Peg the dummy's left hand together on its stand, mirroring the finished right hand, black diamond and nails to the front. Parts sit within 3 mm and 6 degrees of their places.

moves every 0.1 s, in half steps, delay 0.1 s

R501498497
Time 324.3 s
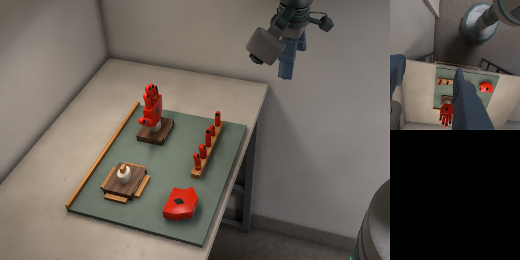C541 R549655470500600499456500410090e587533404

E510507
E535524
E566545
E589560
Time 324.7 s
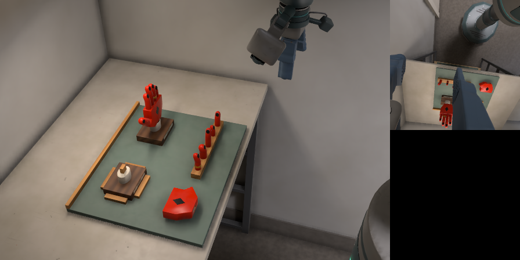C541 R549655470500600499456499410090e587534404

E591561
E570547
hold
hold
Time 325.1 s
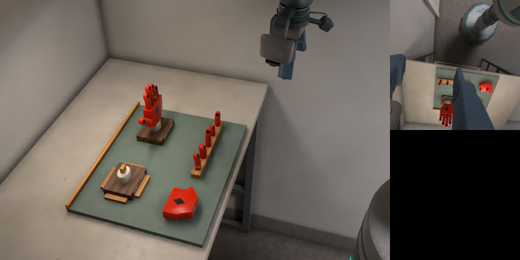C541 R549655470500600499456499410090e587534404

hold
hold
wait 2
R499498494
R486506485499500498500
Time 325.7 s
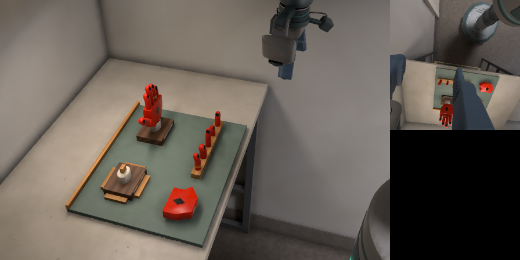C541 R549655470500600499456499410090e587534404

R466518472496498497500
R441532453494498496500
R424542439492498493500
R413548429490496489500
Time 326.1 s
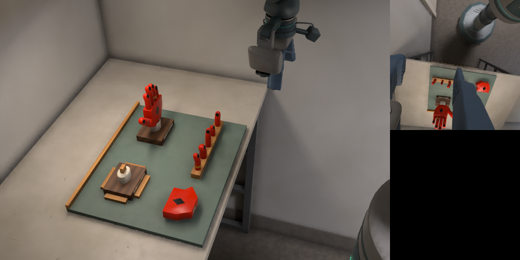C541 R538661462504600495456498410090e579536406

R409550426487494486500
R408552426486494484500
R410552426487494482500
R409554426489494481500
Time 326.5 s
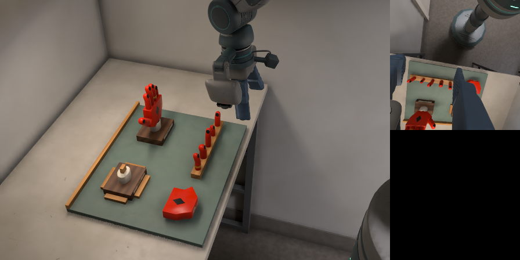C541 R519672447517598487460495409090e561546409

R411554427490494481500
R412556428492494480500
R412556429494494479500
R413558429495494481500
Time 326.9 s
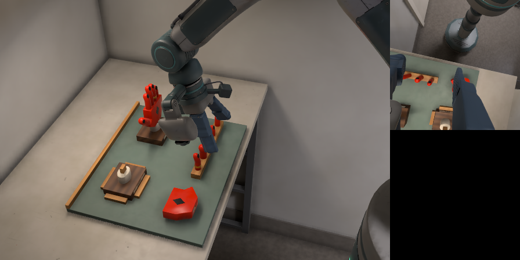C541 R500684433532593483463496407090e540561407

R415560432497494482500
R422562437498494484500
R429562444499496485500
R450556460501498491500
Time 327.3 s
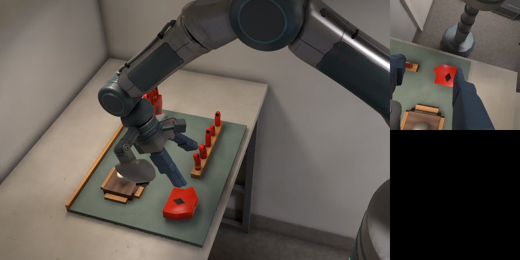C541 R483697420545587483466499406090e523582402

R471550476501498496500
R488542491
R498538501
R503522501
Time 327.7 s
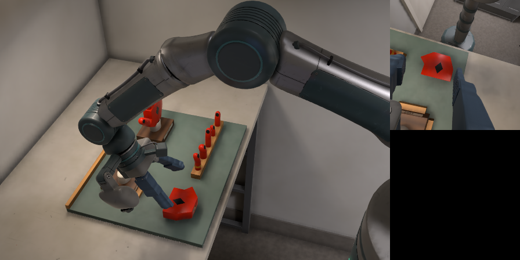C541 R478707417548586484467500405090e518593401

hold
hold
R503496501
hold
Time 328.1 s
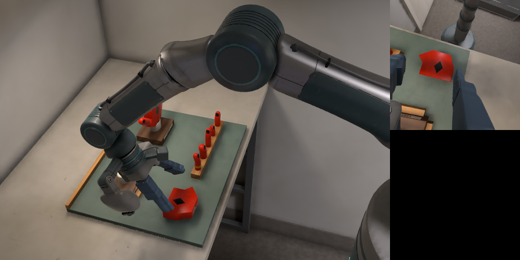C541 R478708417548586484467500406090e518593401

hold
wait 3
R504496499
R504494499
hold
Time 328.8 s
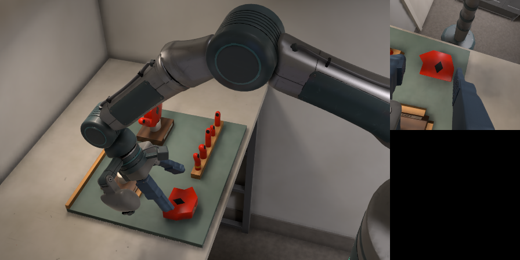C541 R479708417547586484467500406090e518593401

hold
hold
R503512501
R502528499499500498500
R504540499
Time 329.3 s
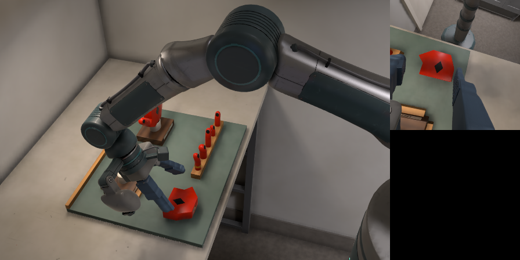C541 R478710417548586484467500406090e517595401

R504542499
R504536499
R502528499
R502514499
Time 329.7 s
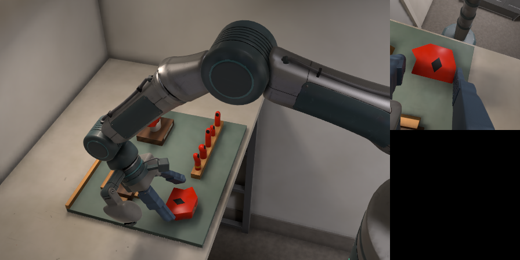C541 R479718417548586483467500406090e515601402

hold
hold
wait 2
R503498501500500500473
hold
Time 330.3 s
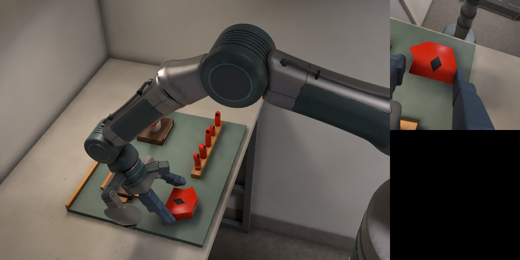C541 R479719417548586483467500406090e515602402

hold
hold
hold
hold
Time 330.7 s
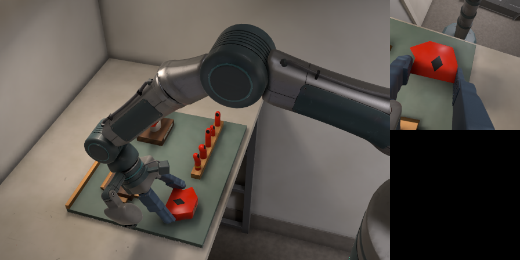C541 R479719417548586483467500406081e515602402

R502488499
R502472499
R500456500502500506500
R497448503506500511500
R483444512513500525500
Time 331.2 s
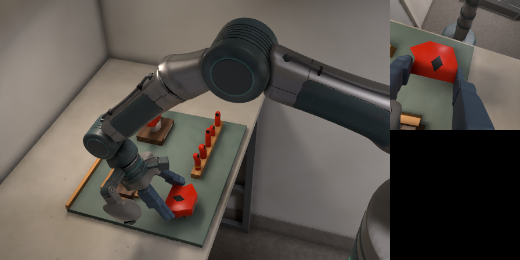C541 R478713417546587484467500406081e517594401

R467444522519500542500
R456444530524500557500
R452450534524500563500
R450456533525500563500
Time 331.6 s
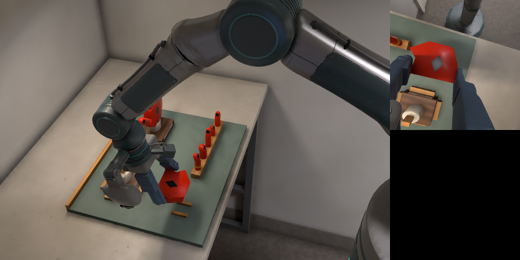C541 R471703422517599498467503406081e527572398

R452462532523500564500
R451462530523500564500
R453462529520498563500
R452464527519498561500
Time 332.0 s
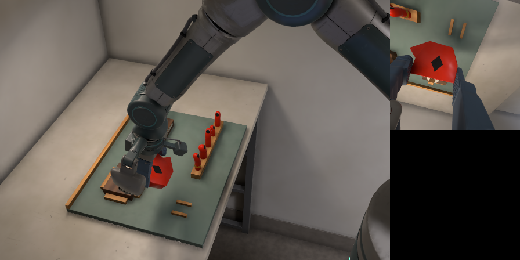C541 R461695429472595514465503406081e536560397

R452466532519498561500
R450466534519498561500
R448468535518498557500
R451480531515498552500
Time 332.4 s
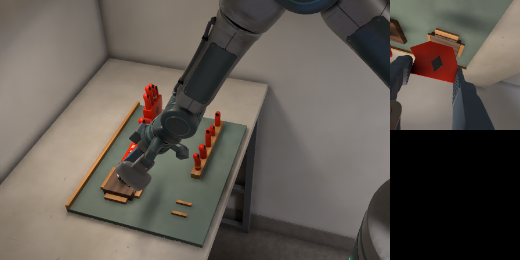C541 R451689435436573524466501406081e536561400

R459496529512498542500
R473510520508498529500
R486522509503498516500
R496520501503500508500
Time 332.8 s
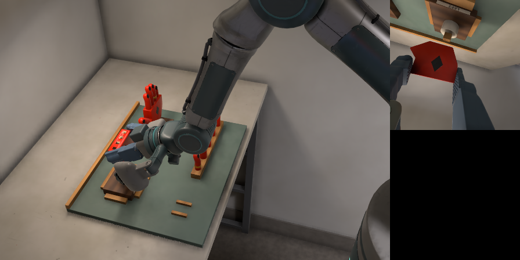C541 R443689441419552528467500405081e531570405

R502510499
hold
hold
hold
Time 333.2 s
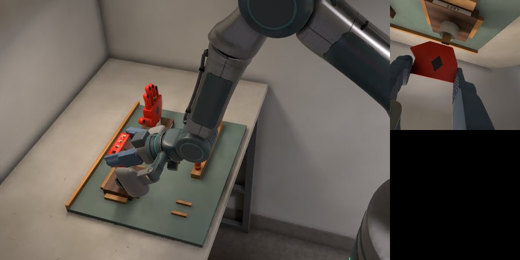C541 R443691441418550528467500406081e530572405

hold
R500504500497500497500
R498510501494500496500
R500512500495500498500
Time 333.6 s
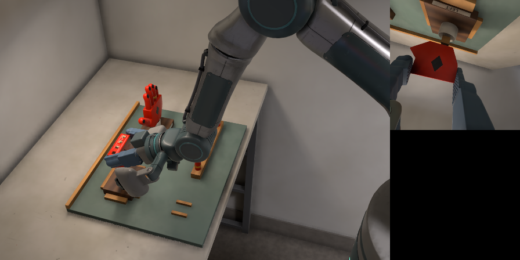C541 R442693441419552527467498406081e530573405

R502514499
R502516499
R502518499
R502516499
